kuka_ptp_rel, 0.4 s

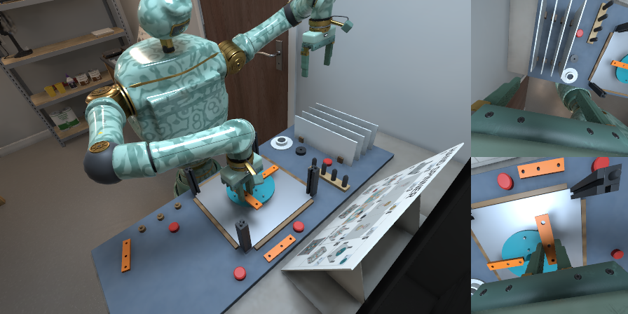R joints 103 21 -94 93 -122 106 37, 508 -63 917, 0 -1 -100, 3 -100 1, 21. L joints 169 74 -132 114 164 -134 86, 384 393 1108, 0 0 -100, 0 -100 0, 110. Torso joints 258. Base. Camera 893 -313 1452, -65 40 -65, 62 78 -13

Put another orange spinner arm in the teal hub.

R: PTP_REL {A1 -2.09, A2 -8.97, A3 -0.28, A4 -8.87, A5 -0.79, A6 -1.17, A7 2.95}
R: GRIP(0.0)
L: PTP_REL {A1 -0.06, A2 -0.04, A3 0.02, A4 -0.03, A5 -0.03, A6 0.05, A7 -0.04}
